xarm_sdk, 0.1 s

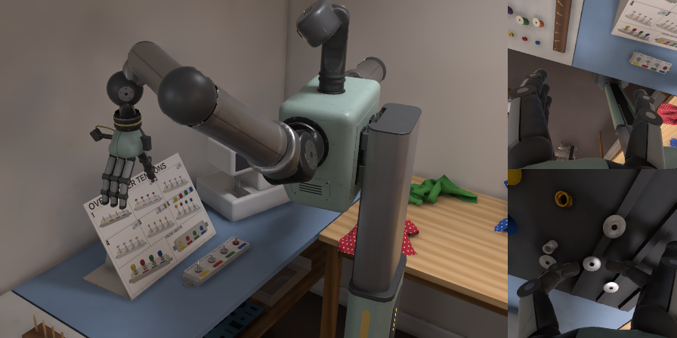R 247 -738 15, 1 0 -100, -94 -33 -1, 35, tips 0 -27 129, 23 102 130, 0 25 131, -23 98 133. L 410 338 428, 0 0 -100, 0 -100 0, 126, tips 0 76 145, 23 -74 147, 0 -74 147, -23 -74 147. Base. Camera -312 1330 1047, 35 -83 -43, -92 -40 2
right.set_servo_cartesian([246.9, -738.1, 14.7, -179.7, -0.3, -70.8])
right.set_gripper_position(234)
right.move_thumb(0.0, -27.0, 128.6)
right.move_index(23.0, 102.3, 129.5)
right.move_middle(0.0, 25.4, 130.5)
right.move_ring(-23.0, 98.4, 133.0)
left.set_servo_cartesian([410.1, 338.0, 428.1, -179.9, 0.1, 0.0])
left.set_gripper_position(850)
left.move_thumb(0.0, 75.7, 144.9)
left.move_index(23.0, -74.0, 146.6)
left.move_middle(0.0, -74.0, 146.6)
left.move_ring(-23.0, -74.0, 146.6)
base.move(0.0, 0.0, 0.0)

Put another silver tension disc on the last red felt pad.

right.set_servo_cartesian([246.0, -738.2, 14.8, -179.7, -0.3, -70.8])
right.set_gripper_position(170)
right.move_thumb(0.0, -22.1, 128.6)
right.move_index(23.0, 102.4, 129.8)
right.move_middle(0.0, 20.6, 130.5)
right.move_ring(-23.0, 103.1, 128.8)
left.set_servo_cartesian([409.9, 338.1, 428.2, -180.0, 0.1, 0.0])
base.move(-0.2, 0.0, 0.0)
